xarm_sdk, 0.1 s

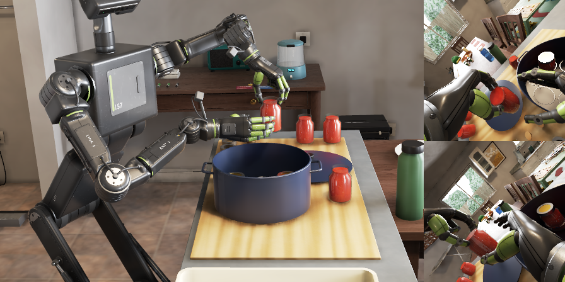R 461 192 1034, 15 99 -7, 99 -15 5, 86, tips 15 -4 125, 21 98 125, 4 98 125, -13 98 121, -28 98 106. L 465 257 1077, 2 1 -100, -97 -25 -2, 44, tips 15 -18 124, 23 -77 125, 6 -77 125, -10 -42 56, -22 -42 51. Base. Camera 1488 -1437 1634, -56 76 -33, 81 58 -5
right.set_servo_cartesian([460.6, 192.0, 1034.3, 145.3, -84.8, 116.1])
right.set_gripper_position(764)
right.move_thumb(15.4, -3.6, 124.5)
right.move_index(20.9, 97.7, 125.2)
right.move_middle(4.1, 97.7, 124.9)
right.move_ring(-12.6, 98.4, 121.3)
right.move_little(-27.8, 97.7, 105.8)
left.set_servo_cartesian([464.6, 257.0, 1077.2, -178.6, 0.2, -75.4])
left.set_gripper_position(389)
left.move_thumb(15.2, -18.1, 124.0)
left.move_index(23.4, -77.5, 124.9)
left.move_middle(6.4, -76.6, 124.7)
left.move_ring(-10.1, -42.2, 56.2)
left.move_little(-22.0, -42.0, 50.7)
base.move(0.0, 0.0, 0.0)

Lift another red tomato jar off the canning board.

right.set_servo_cartesian([460.6, 191.7, 1034.4, 145.4, -84.8, 116.0])
right.move_thumb(15.0, -4.2, 124.6)
right.move_index(21.0, 98.4, 124.9)
right.move_middle(4.1, 98.2, 125.0)
right.move_ring(-12.7, 98.8, 121.4)
right.move_little(-27.9, 97.8, 105.9)
left.set_servo_cartesian([464.3, 257.0, 1078.5, -178.6, 0.2, -75.3])
left.set_gripper_position(259)
left.move_thumb(16.1, -35.1, 120.8)
left.move_index(22.6, -69.2, 123.8)
left.move_middle(6.3, -68.5, 122.6)
left.move_ring(-10.6, -41.7, 56.8)
left.move_little(-21.6, -42.0, 50.5)
base.move(0.1, -0.2, 0.0)
